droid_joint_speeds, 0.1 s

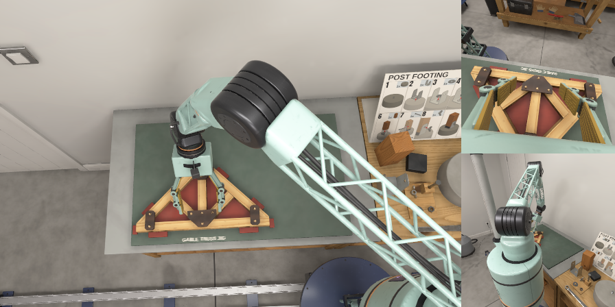R joints -47 68 88 -148 -55 22, 420 625 112, -58 1 -81, 1 100 0, 120. Torso joints 340. Base. Camera 152 490 1408, 33 1 -94, -7 -100 -4

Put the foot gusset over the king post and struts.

[0.07, -0.24, -0.03, -0.13, -0.26, 0.13, 0.32, 0.000, 0.000, 0.000, 0.00]
